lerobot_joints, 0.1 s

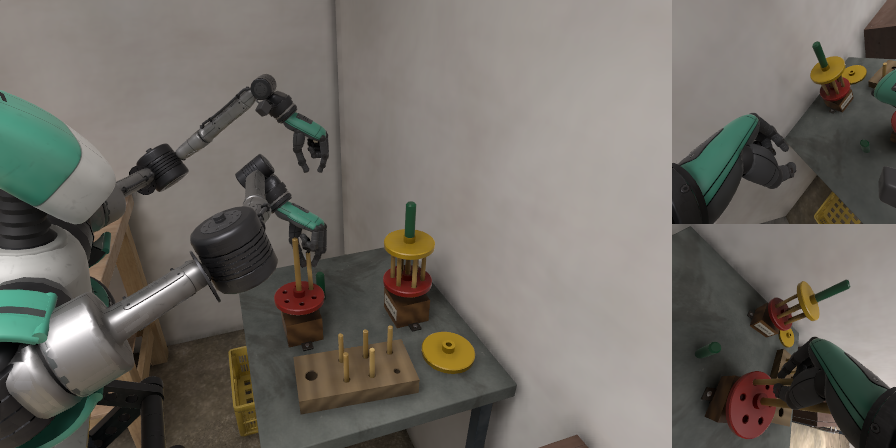R joints 116 -9 -98 70 -109 108 -91, 524 79 176, -14 -31 -94, 92 -39 -1, 1, tips 15 34 124, 16 56 125, 6 44 70, -10 41 63, -21 40 57. L joints 96 51 -49 82 80 -88 -2, 617 284 305, 0 0 -100, -89 46 0, 9, tips 15 -29 124, 16 -64 126, 7 -43 74, -10 -40 66, -21 -39 60. Torso joints 172. Base. Camera 296 -659 687, 32 81 -48, 92 -39 -4
{"right_j1.pos": 115.7, "right_j2.pos": -8.9, "right_j3.pos": -97.7, "right_j4.pos": 69.9, "right_j5.pos": -108.8, "right_j6.pos": 108.1, "right_j7.pos": -90.7, "right_grip.pos": 1, "right_thumb_x.pos": 14.7, "right_thumb_y.pos": 34.1, "right_thumb_z.pos": 124.2, "right_index_x.pos": 16.0, "right_index_y.pos": 56.2, "right_index_z.pos": 125.4, "right_middle_x.pos": 6.3, "right_middle_y.pos": 44.0, "right_middle_z.pos": 70.3, "right_ring_x.pos": -9.9, "right_ring_y.pos": 40.9, "right_ring_z.pos": 62.7, "right_little_x.pos": -21.4, "right_little_y.pos": 39.5, "right_little_z.pos": 56.7, "left_j1.pos": 95.6, "left_j2.pos": 51.5, "left_j3.pos": -48.5, "left_j4.pos": 81.8, "left_j5.pos": 80.3, "left_j6.pos": -87.7, "left_j7.pos": -1.8, "left_grip.pos": 10, "left_thumb_x.pos": 15.0, "left_thumb_y.pos": -29.3, "left_thumb_z.pos": 124.4, "left_index_x.pos": 15.5, "left_index_y.pos": -63.7, "left_index_z.pos": 125.7, "left_middle_x.pos": 6.6, "left_middle_y.pos": -43.3, "left_middle_z.pos": 73.8, "left_ring_x.pos": -9.7, "left_ring_y.pos": -40.4, "left_ring_z.pos": 65.8, "left_little_x.pos": -21.5, "left_little_y.pos": -38.8, "left_little_z.pos": 59.6, "t1.pos": 172.3, "forward.pos": 0.0, "left.pos": 0.0, "turn_left.pos": 0.0}

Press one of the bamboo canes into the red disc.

{"right_j1.pos": 115.1, "right_j2.pos": -9.1, "right_j3.pos": -98.3, "right_j4.pos": 69.5, "right_j5.pos": -109.1, "right_j6.pos": 107.5, "right_j7.pos": -90.6, "right_grip.pos": 0, "right_thumb_x.pos": 15.2, "right_thumb_y.pos": 36.7, "right_thumb_z.pos": 123.6, "right_index_x.pos": 16.3, "right_index_y.pos": 54.2, "right_index_z.pos": 125.0, "right_middle_x.pos": 6.3, "right_middle_y.pos": 43.8, "right_middle_z.pos": 71.5, "right_ring_x.pos": -10.0, "right_ring_y.pos": 41.0, "right_ring_z.pos": 62.6, "right_little_x.pos": -21.1, "right_little_y.pos": 39.5, "right_little_z.pos": 56.5, "left_j1.pos": 95.7, "left_j2.pos": 51.3, "left_j3.pos": -48.6, "left_j4.pos": 81.6, "left_j5.pos": 80.3, "left_j6.pos": -87.7, "left_j7.pos": -1.9, "left_grip.pos": 10, "left_thumb_x.pos": 15.1, "left_thumb_y.pos": -29.3, "left_thumb_z.pos": 124.7, "left_index_x.pos": 15.4, "left_index_y.pos": -64.0, "left_index_z.pos": 125.7, "left_middle_x.pos": 6.5, "left_middle_y.pos": -43.2, "left_middle_z.pos": 73.8, "left_ring_x.pos": -9.7, "left_ring_y.pos": -40.4, "left_ring_z.pos": 65.8, "left_little_x.pos": -21.3, "left_little_y.pos": -38.8, "left_little_z.pos": 59.7, "t1.pos": 172.2, "forward.pos": -0.1, "left.pos": 0.1, "turn_left.pos": 0.0}
